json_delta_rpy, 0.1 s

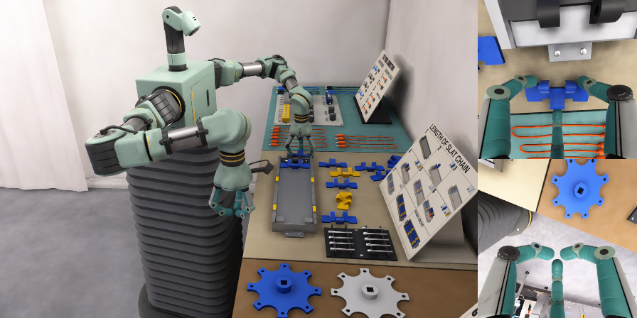R 387 -460 214, 0 0 -100, 6 -100 0, 12, tips 0 -14 132, 12 7 132, -12 7 133. L 399 319 14, 0 1 -100, -79 -61 0, 72, tips 0 44 147, 38 -22 147, -38 -22 147. Base. Camera 698 -1261 807, -31 84 -45, 94 33 -4

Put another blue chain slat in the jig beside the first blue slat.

{"left": {"grip": 0.45, "thumb": {"thumb_x": 0.0, "thumb_y": -2.4, "thumb_z": 0.0}, "index": {"index_x": -1.9, "index_y": 1.4, "index_z": 0.0}, "middle": {"middle_x": 2.1, "middle_y": 1.0, "middle_z": 0.0}}}
